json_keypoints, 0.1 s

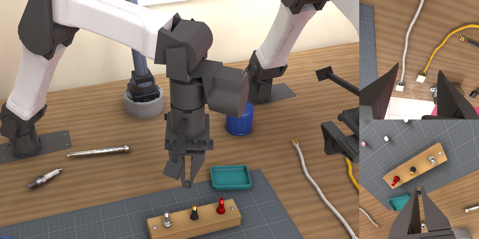R 379 -21 106, 1 1 -100, -37 -93 -1, 9. L 396 296 110, 0 2 -100, 5 100 2, 75. Camera 848 -198 647, -74 26 -62, 33 94 -1
{"right": {"points": [377.6, -22.4, 225.9, 384.0, -8.1, 106.1, 373.3, -34.8, 105.8]}, "left": {"points": [396.2, 293.4, 230.3, 398.8, 343.0, 111.1, 394.0, 248.1, 109.4]}}

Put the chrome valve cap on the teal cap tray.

{"right": {"points": [360.7, 16.1, 220.0, 365.0, 25.9, 100.1, 357.5, 7.3, 100.0]}}
